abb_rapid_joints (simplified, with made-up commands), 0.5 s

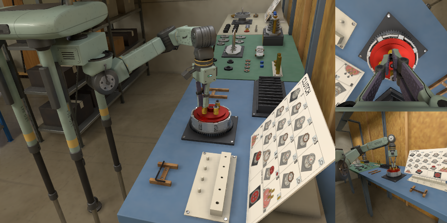R joints -54 105 73 109 70 101 81, 666 -27 133, 0 0 -100, -64 77 0, 7. Torso joints 618. Base. Camera 834 -919 605, -29 82 -49, 95 29 -8
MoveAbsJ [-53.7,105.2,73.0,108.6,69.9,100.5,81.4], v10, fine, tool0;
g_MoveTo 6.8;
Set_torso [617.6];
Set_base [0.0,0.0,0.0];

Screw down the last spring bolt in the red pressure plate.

MoveAbsJ [-53.6,104.6,72.7,108.3,70.2,101.1,59.4], v10, fine, tool0;
g_MoveTo 2.6;
